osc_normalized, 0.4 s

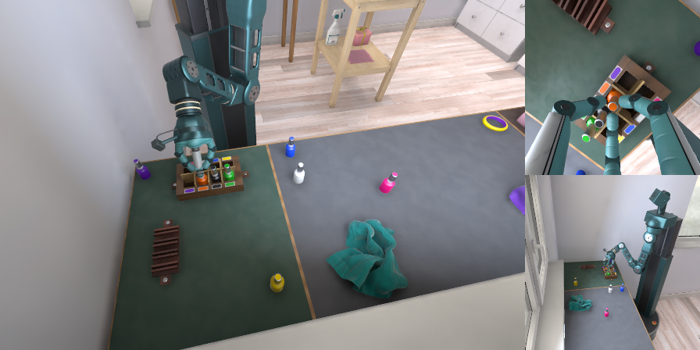R 248 -306 90, 15 -16 -98, -92 33 -20, 23, tips 0 -20 152, 17 10 152, -17 10 152. Base. Camera 689 -418 622, -47 36 -80, 61 79 -1

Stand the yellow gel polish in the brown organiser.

[0.218, -0.010, 0.119, 0.022, 0.033, 0.042, 0.57, 0.000, -0.016, -0.002, 0.021, 0.011, -0.001, -0.022, 0.015, 0.000, 0.000, 0.000, 0.000]
